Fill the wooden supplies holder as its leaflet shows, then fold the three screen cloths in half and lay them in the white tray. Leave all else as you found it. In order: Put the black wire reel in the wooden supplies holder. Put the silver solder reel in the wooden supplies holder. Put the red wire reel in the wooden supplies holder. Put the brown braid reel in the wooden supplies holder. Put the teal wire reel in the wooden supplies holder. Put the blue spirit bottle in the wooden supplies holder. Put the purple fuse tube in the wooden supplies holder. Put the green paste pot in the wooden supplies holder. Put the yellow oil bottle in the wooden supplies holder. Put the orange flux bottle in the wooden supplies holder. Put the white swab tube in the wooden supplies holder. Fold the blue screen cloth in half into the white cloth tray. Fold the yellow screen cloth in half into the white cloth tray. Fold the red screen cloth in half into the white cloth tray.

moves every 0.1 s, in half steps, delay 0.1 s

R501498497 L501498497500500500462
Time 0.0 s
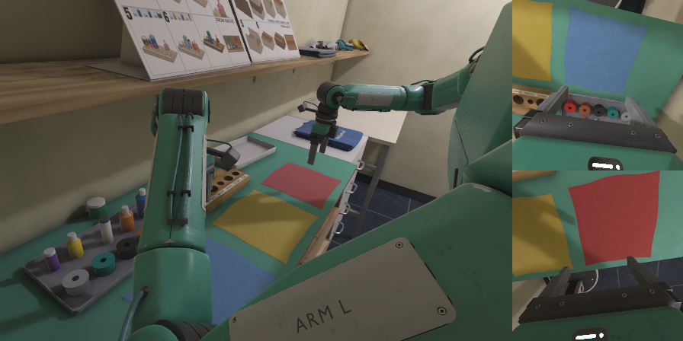C529 R563600465500600501550499587110e654544483 L474592363500600500450500413110e491574279

L498500496501502502500
L494504496503504503500e492490488
L489508496506506504500e488484479
L482510495507510506500e486480473
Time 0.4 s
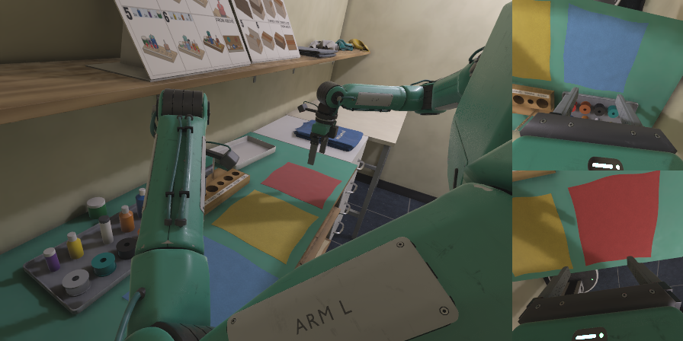C529 R563601465500600500550499587110e654544483 L473593363498600501448500414072e491573278

L475514494508512508500e487478466
L473520493510516509500e490480463
L499500498500500500500
hold
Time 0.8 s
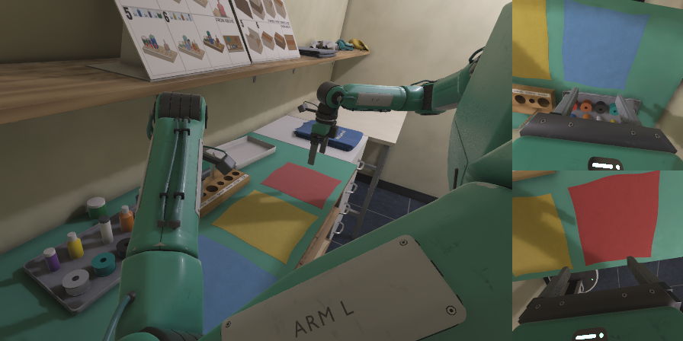C529 R563601465500600500550499587110e654544483 L471593363497600503446501416072e489571275

hold
hold
hold
B500498500
B500490500
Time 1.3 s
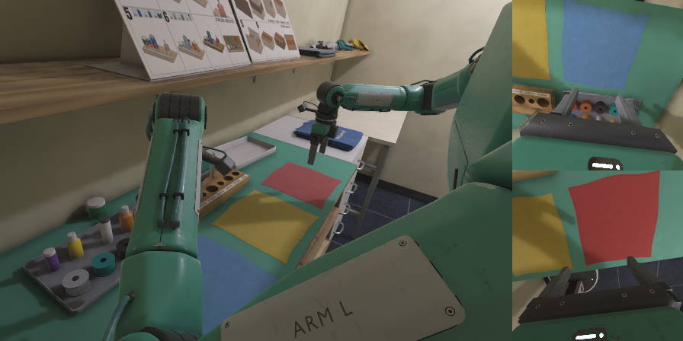C529 R563601465500600500550499587110e654544483 L471594363497600503446501416072e489571275

B500477500
B500463501
L508496508 B500451501
B500442501
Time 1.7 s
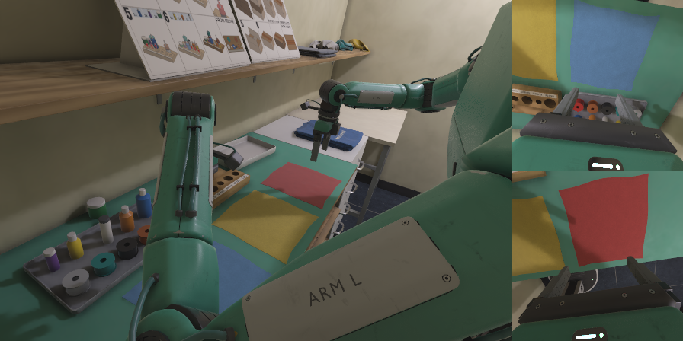C529 R567600471501600501550499587110e658544490 L474594369497600504446502416072e494571282

B500437500
B500435501
B500436501
B500440501
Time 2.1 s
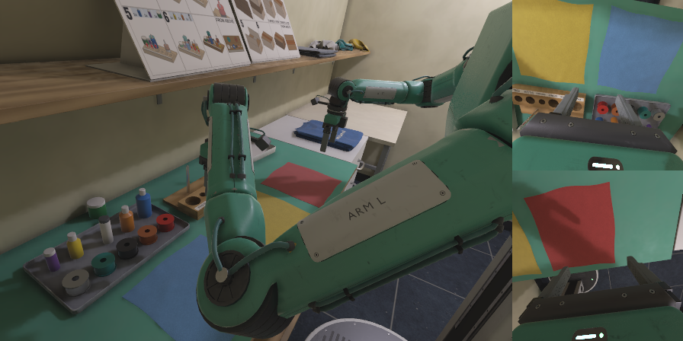C529 R581601497500600500550499587110e671544512 L490594395497600503446501416072e506571304

B500447500
B500456500
B500469500
B500483500
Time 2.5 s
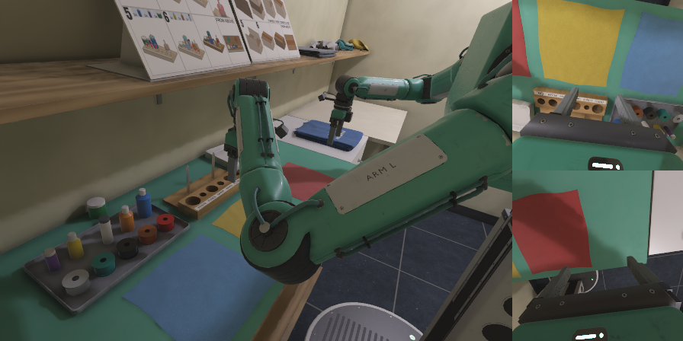C529 R591601514500600500550500587110e681544531 L499594411496600503446501416072e517571323

hold
hold
hold
hold
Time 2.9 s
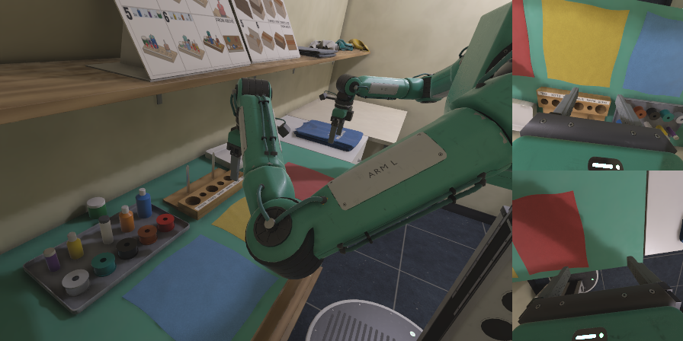C529 R592600516500600501549499587110e683545535 L501594414497600503446501416072e520571326

hold
hold
hold
hold
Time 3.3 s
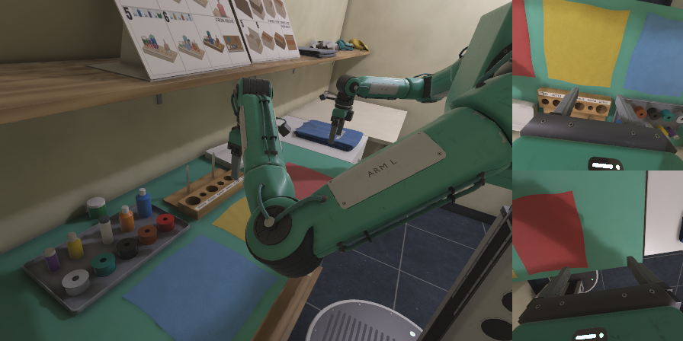C529 R593601517500600500549500587110e684544535 L501594415497600503446501416072e520571327

L496500495502500504500e495494494
L490502493503500507500e493488484
L483504492506498508500e491484475
L478506490508498512500e494484472
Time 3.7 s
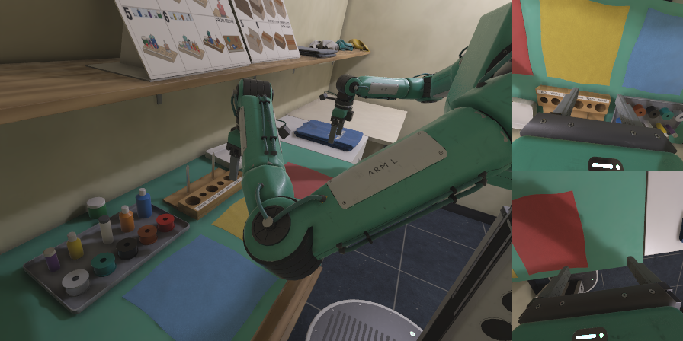C529 R593601517500600500549499587110e684544535 L500594414493600505446500416072e519570325

L472508486509498516500e499490468
L467508486511498519500
L462510484514498522500
L457512482516498526500
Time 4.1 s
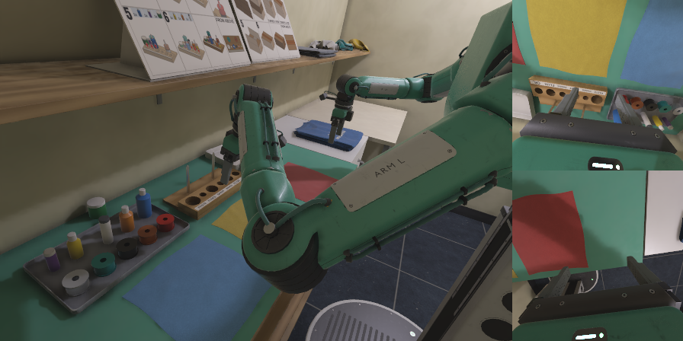C529 R593601517500600500549499587110e684544535 L494596412484598510447500415072e518568319

L454514481517498528500
L454512481515498528500e523512459
L458510484514498527500e524514465
L465508485512498523500
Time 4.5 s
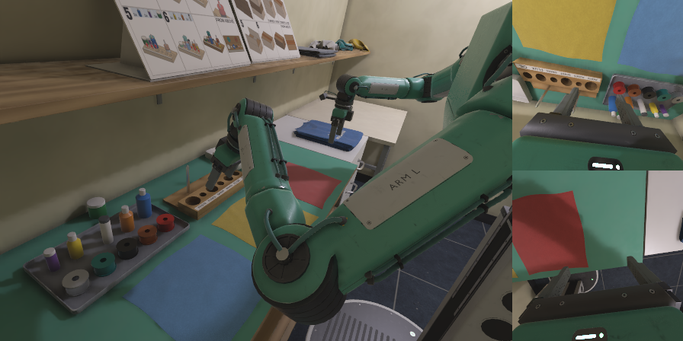C529 R593600517500600500549499587110e684544535 L484599409464591521449500414072e522569309

L470506487510498517500
L475506489508498514500
L482504493508498512500
L489502494506500508500
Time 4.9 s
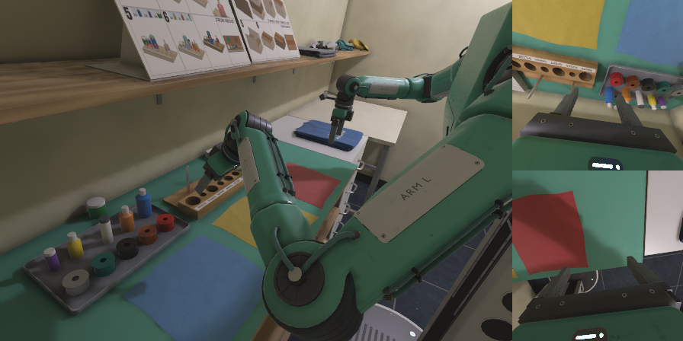C529 R593600517500600500549499587110e684544535 L477601407453584527450500413072e525570303

L496500495502500505500
hold
hold
hold
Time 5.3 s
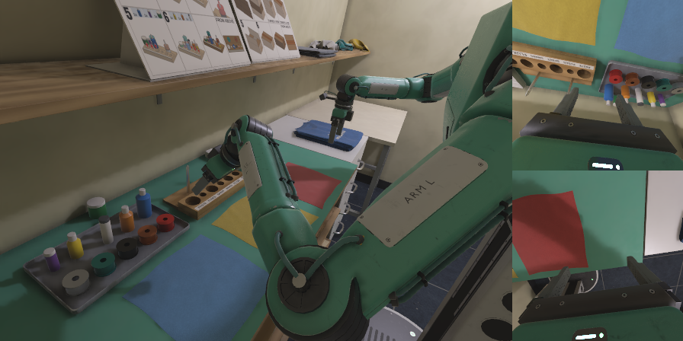C529 R593600517500600500549499587110e684544535 L476601406450582528450500413072e526571301

hold
hold
L503496497
hold
L501498497
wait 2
L498500495500496500494
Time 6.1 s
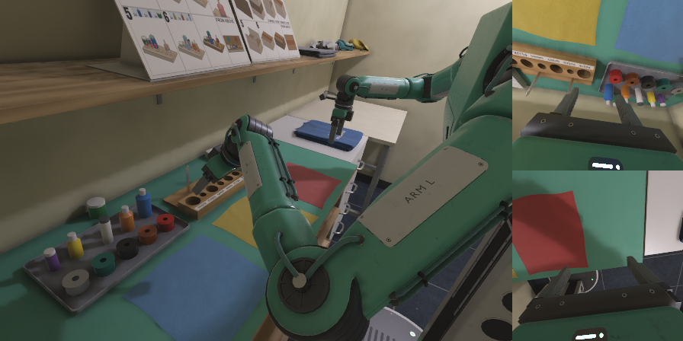C529 R593600517500600500549499587110e684544535 L476601406450582528450500413072e526571301

L492502492500492500500
L486504489500488500500
L480506485501486502500
L473508479501482502500
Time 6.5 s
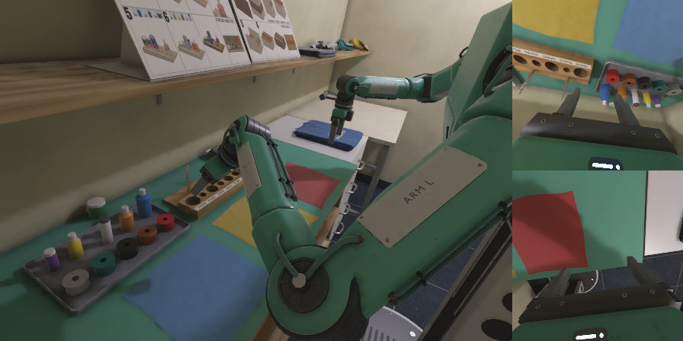C529 R593600517500600500549499587110e684544535 L475601405449582526455500411066e527571302

L469510474501476502500
L463512471499472503500
L460514470499470503500
L459514468500468504500
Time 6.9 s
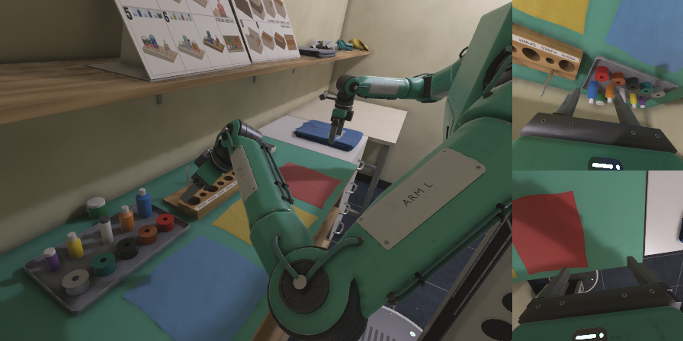C529 R593600517500600500549499587110e684544535 L467604400444581516472499404066e527573303

L459514466500468504500
L459514466499466503500
L458514469501466502500
L459514468500468504500
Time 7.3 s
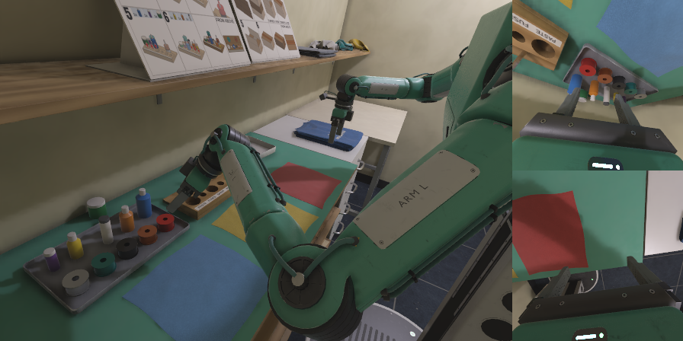C529 R593600517500600500549499587110e684544535 L459607394440580504492499400066e528575307

L459514466500468504500e493502523
L459514466500468504500
L459512468499468503500
L461514467499468503500
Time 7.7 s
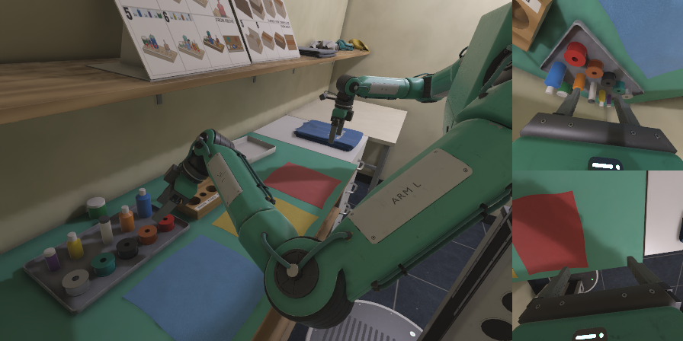C529 R593601517500600500549499587110e684544535 L450610388439579490516499401066e527576311

L461514467501468502500
L461514467502468504500
L460514470500470504500
L464522472499476503500
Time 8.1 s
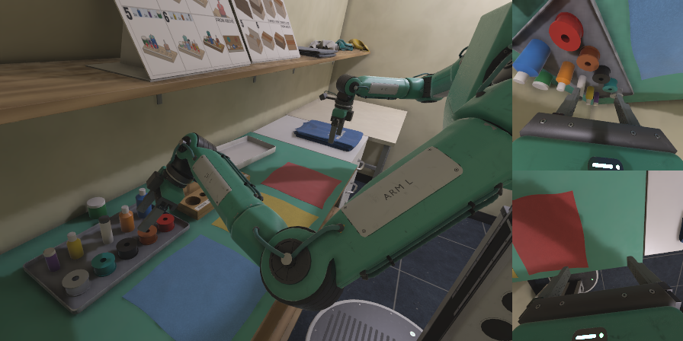C529 R593600517500600500549499587110e684544535 L440614381442578474541500409066e526576318

L469528474499484503500
L473530479501492502500
L479530483
L484524488
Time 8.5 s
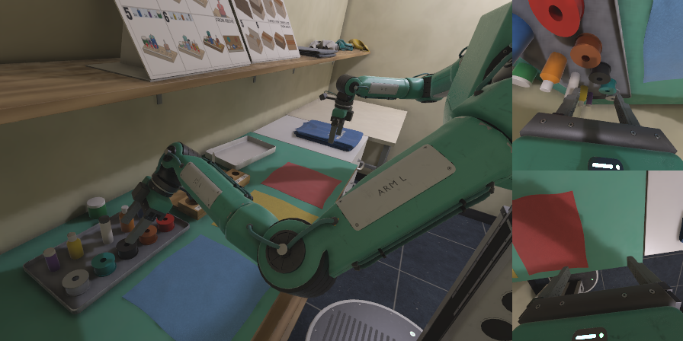C529 R593601517500600500549499587110e684544535 L433620376445577468550500413066e525577322

L489518490500500500500
L495508494
hold
hold
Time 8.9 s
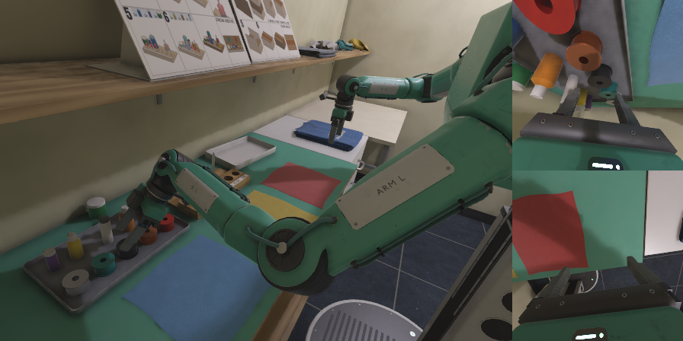C529 R593601517500600500549499587110e684544535 L431624375445577468550500413066e525577323

L501500497
L501504497
L502508499
L502510499e496496506
L501510497
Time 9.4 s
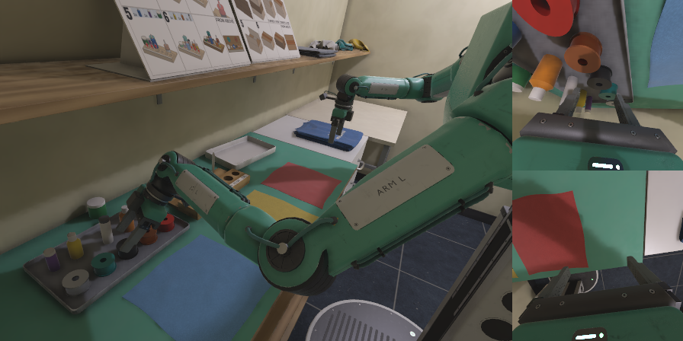C529 R593600517500600500549499587110e684544535 L431625375445577468550500413066e525577324

L501510497
L502512499
L502510499
L501510497
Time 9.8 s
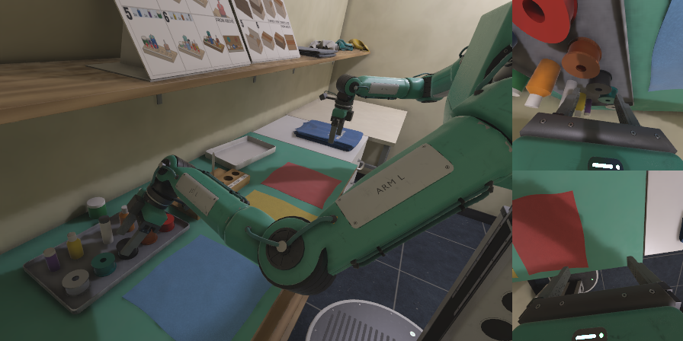C529 R593601517500600500549499587110e684544535 L431627375445577468550500413066e525577324

L501510497
L501510497
L502510499
L502510499
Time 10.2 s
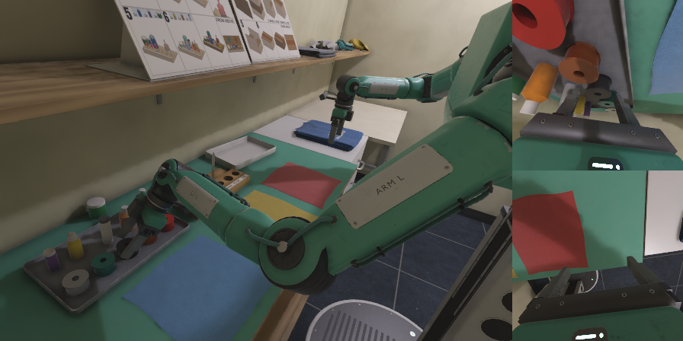C529 R593600517500600500549499587110e684544535 L431630374445577468550500413066e525577324

L502510499
L501510497
L501510497498500501500
L499508498
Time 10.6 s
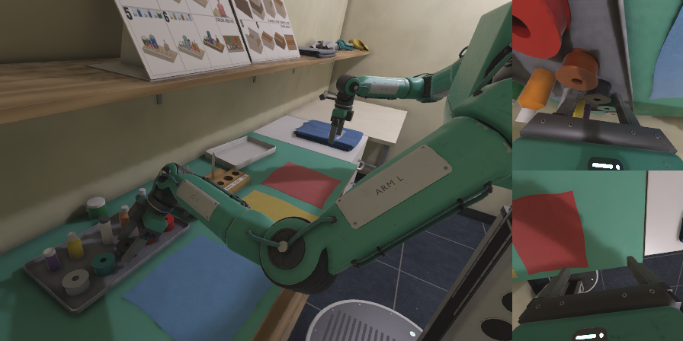C529 R593600517500600500549499587110e684544535 L431633375445577468550500413066e526578325

hold
L501500497
hold
hold
L501498497501500502492
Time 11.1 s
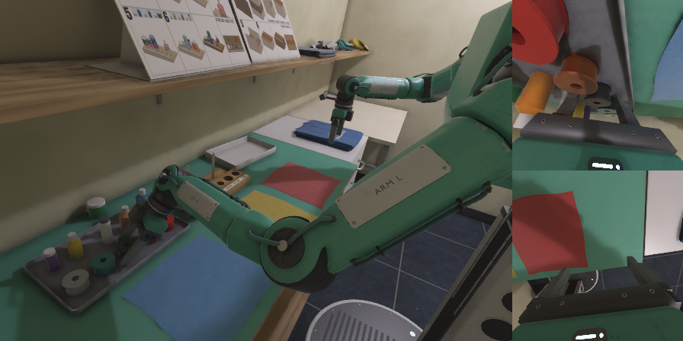C529 R593601517500600500549499587110e684544535 L431634375444577467550499413066e526578326

hold
L502498499500500500492
hold
L502498499500500500492
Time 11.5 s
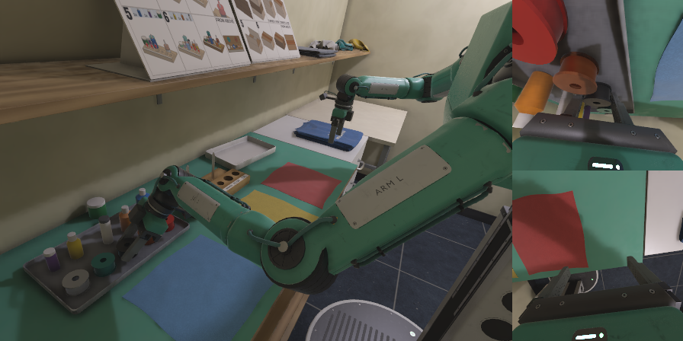C529 R593600517500600500549499587110e684544535 L431634374444576468550500413050e526578326

L501498497
hold
hold
L501498497500500500492
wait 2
L500488500
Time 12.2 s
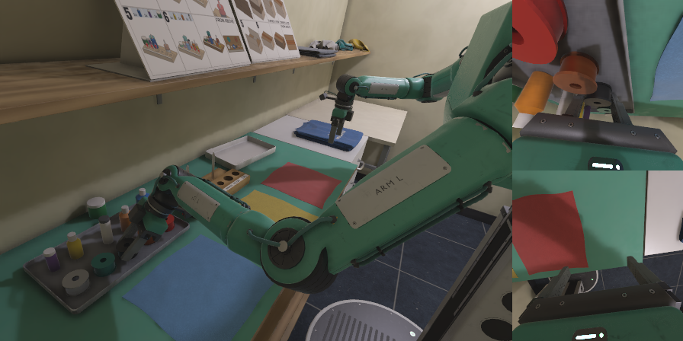C529 R593601517500600500549499587110e684544535 L431634374444576467550500413047e526578326

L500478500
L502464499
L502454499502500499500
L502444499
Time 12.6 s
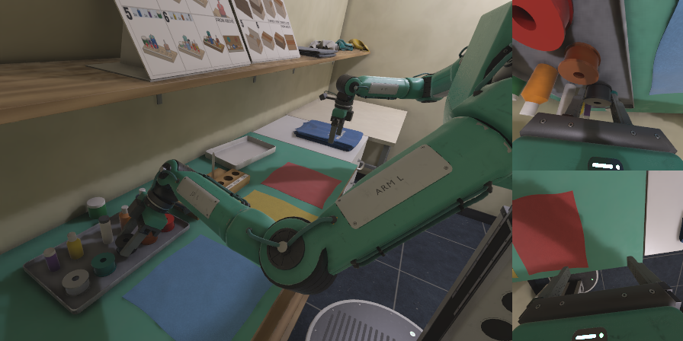C529 R593601517500600500549499587110e684544535 L431629375444576468550500413047e526578325

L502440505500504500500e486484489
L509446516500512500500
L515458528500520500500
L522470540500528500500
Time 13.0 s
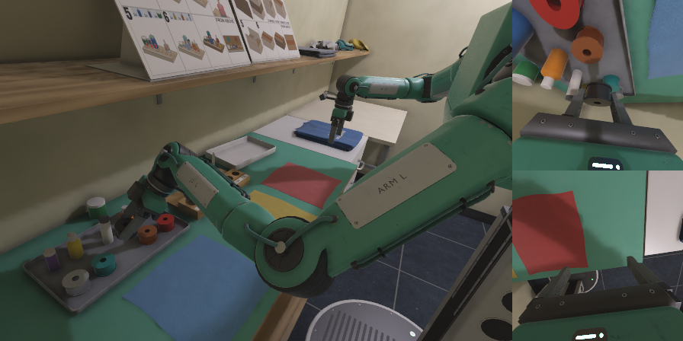C529 R593601517500600500549499587110e684544535 L432618377443577471545500411048e524575321

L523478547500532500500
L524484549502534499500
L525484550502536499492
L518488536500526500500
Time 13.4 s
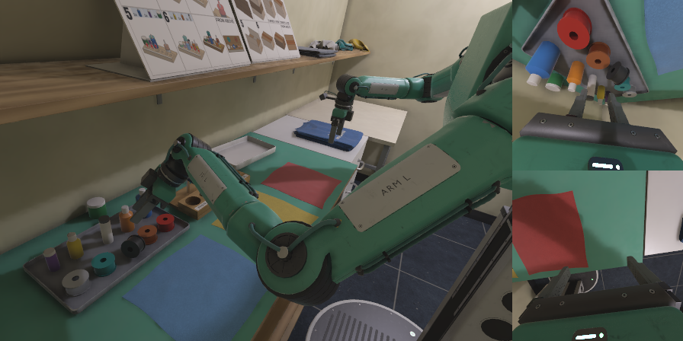C529 R593600517500600500549499587110e684544535 L436614385438577483527500404039e524575318

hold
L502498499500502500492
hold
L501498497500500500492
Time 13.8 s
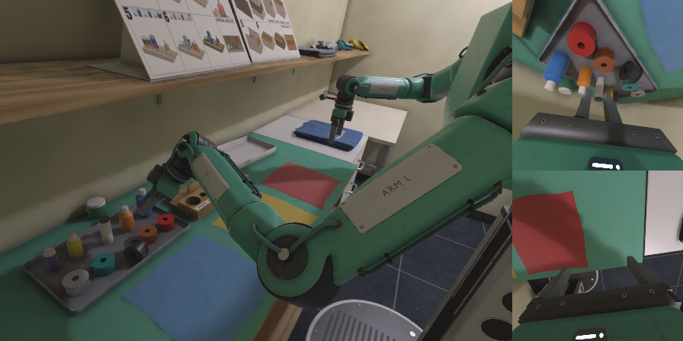C529 R593601517500600500549499587110e684544535 L438612390437577490515500401023e524575317

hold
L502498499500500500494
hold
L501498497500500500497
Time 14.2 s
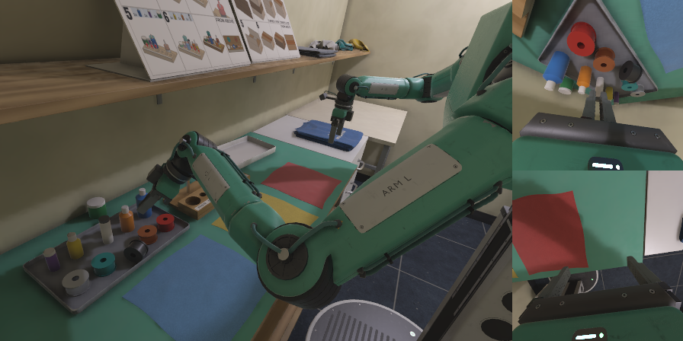C529 R593600517500600500549499587110e684544535 L438612390437577490515500401009e524575317

L501498497
L501498497500500500540
L501498497500502500540
L500498496501506502540
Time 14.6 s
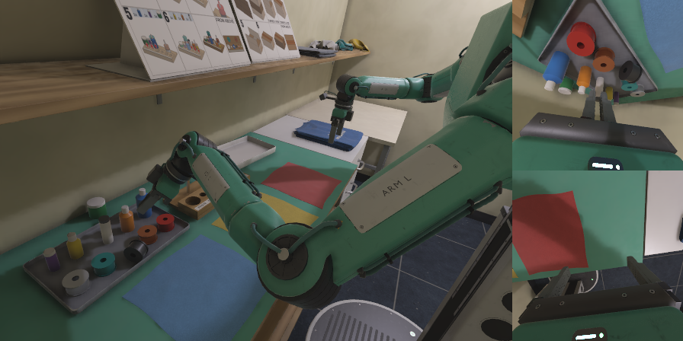C529 R593600517500600500549499587110e684544535 L438612390437577490515500401020e524575317

L499498494501510502531
L499498494501514502500
L499500494503518501500
L499500492503522501500
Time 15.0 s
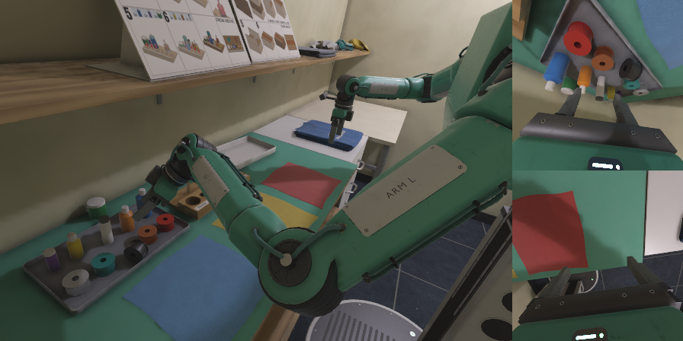C529 R593600517500600500549499587110e684544535 L438612389435576496507500400062e525574314

L499498487501528502500
L498498486501532502500
L498498486501534502500
L498498486502534504500
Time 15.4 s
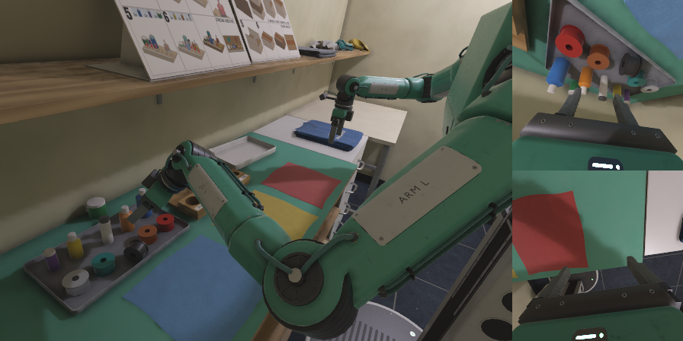C529 R593600517500600500549499587110e684544535 L437612387435575510486501401062e526572306

L498498486502534504500
L499498487503534503500
L499498487503534501500
L501500487501534502500
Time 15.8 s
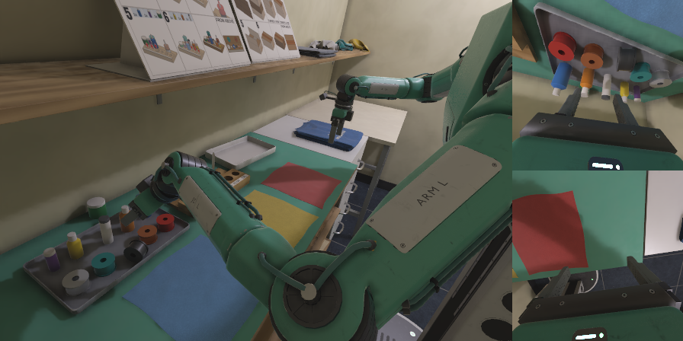C529 R593600517500600500549499587110e684544535 L437612385437574524466501406062e527568297

L501498487502536504500
L501498487502536504500
L500498485501534502500
L501498487501534502500
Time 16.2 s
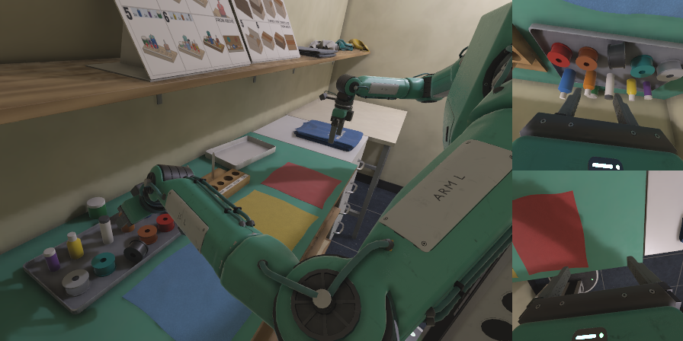C529 R593600517500600501549499587110e684544535 L437612382445572541440501420062e526562289

L501498487501534502500e489464481
L502498484502534504500
L502498486503534503500
L506504489503534501500
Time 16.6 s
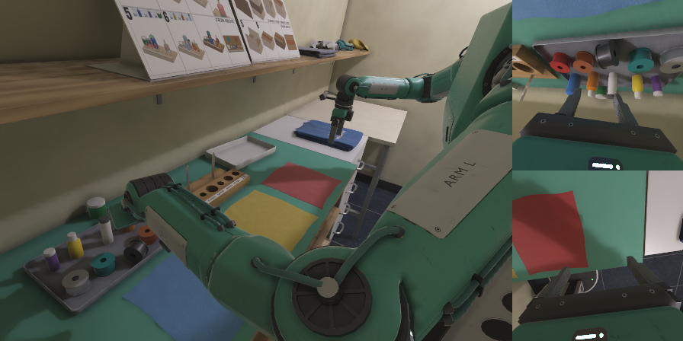C529 R593600517500600500549499587110e684544535 L436613379455571554423500436062e525555284

L505506491503534501500
L504508494503534501500
L507512497504534500500
L509512496505536502500
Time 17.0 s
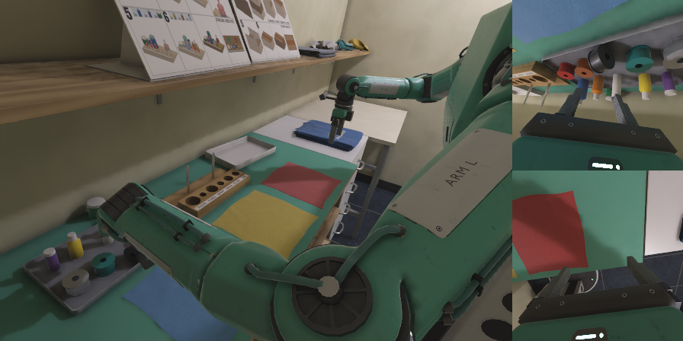C529 R593600517500600501549499587110e684544535 L437614378469570565410501457062e524554284

L509512496505536502500
L508510494503534501500
L509512496503534501500
L508512494504534500500
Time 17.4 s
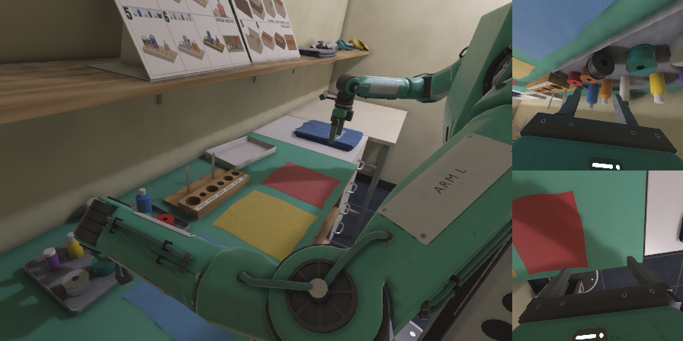C529 R593600517500600501549499587110e684544535 L438617377486567573402501480062e524559289

L508510494505532502500
L506508495503528503500
L506506495503524501500
L506506495502520499500
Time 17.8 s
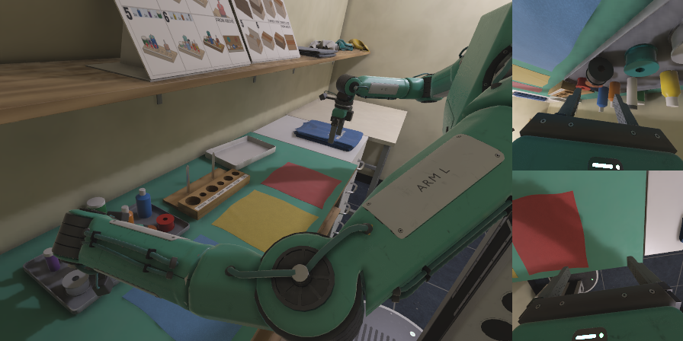C529 R592600517500600501549499587110e684544535 L439620376502565576400500502062e522561296

L505504496500516500500
L503502497500512500500
L504500498501508502500
L504500498
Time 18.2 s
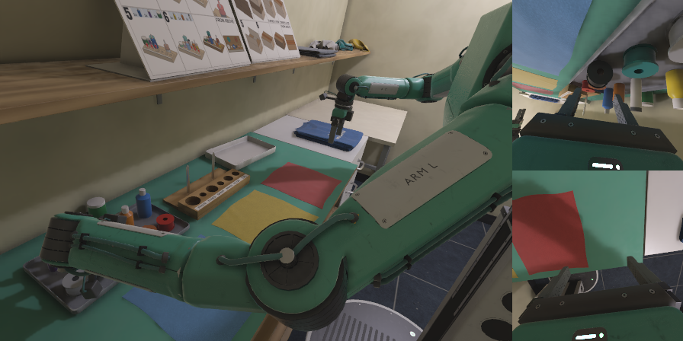C529 R592600517500600501549499587110e684544535 L440621375510564576401500513062e519561302

L504498498500500500500
hold
L502498499500500500495
hold
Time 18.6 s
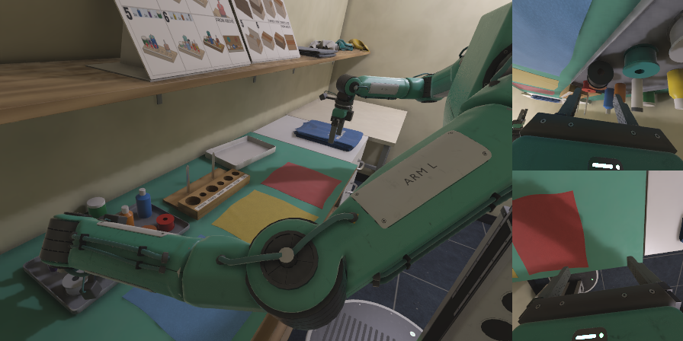C529 R593600517500600501549499587110e684544535 L440621375511564576401500514062e519562302

L502500499
L502502499
L503504501
L503506501
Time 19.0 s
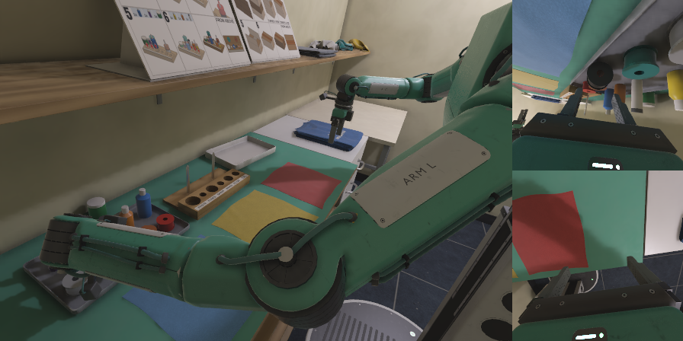C529 R593600517500600501549499587110e684544535 L440621375511564576401500514057e519562303

L503508501
L502508499
L504508500
L504510500500502500500
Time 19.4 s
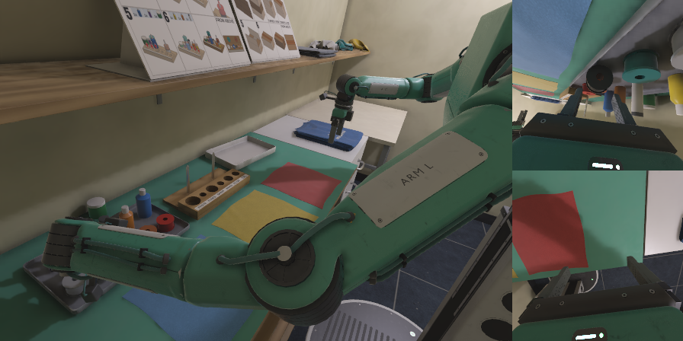C529 R593600517500600501549499587110e684544535 L440623375511564576401500514057e519562304

L504510500
L503510501
L503510501
L503510501
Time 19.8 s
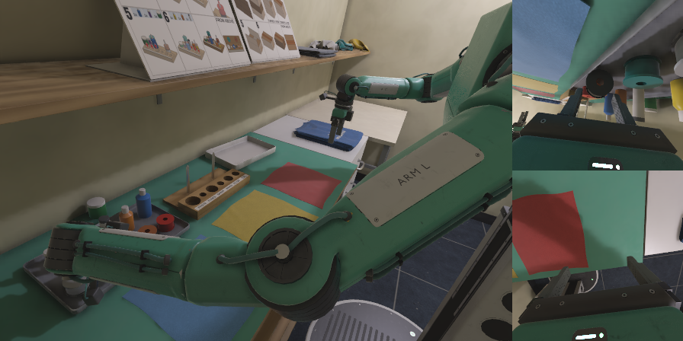C529 R593600517500600501549499587110e684544535 L440626376512564576401500515057e519563305

L503508501
L503508501
L503510501500502500500
L503510501
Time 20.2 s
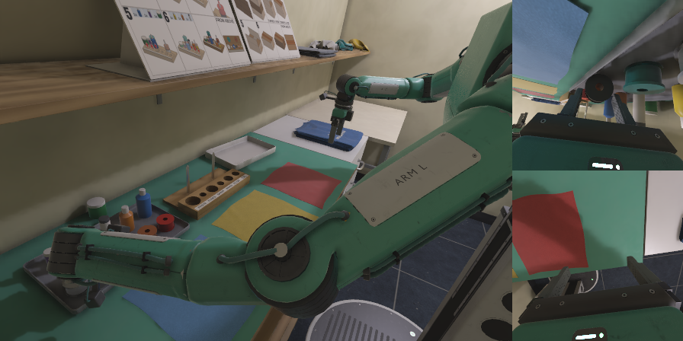C529 R593600517500600501549499587110e684544535 L440628376512564576401500515057e519564307

L503508501
L497506499
L494502501
L492498501
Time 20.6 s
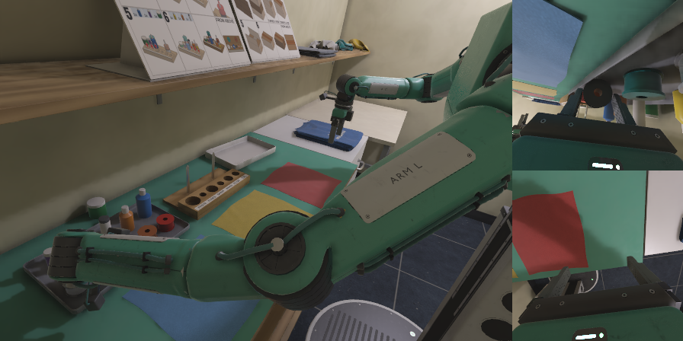C529 R593600517500600501549499587110e684544535 L440630376512564576401500516057e518565310

L492498501
L492498501
L490498502
L492500501
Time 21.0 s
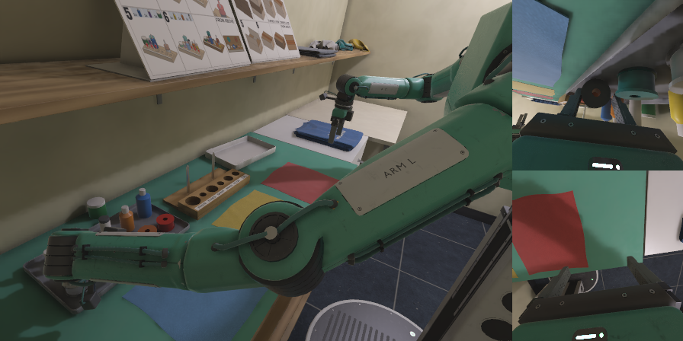C529 R593600517500600501549499587110e684544535 L438631377512564576401500516057e517564313

L494504501
L497504499498500501500
L499504498
L500504500
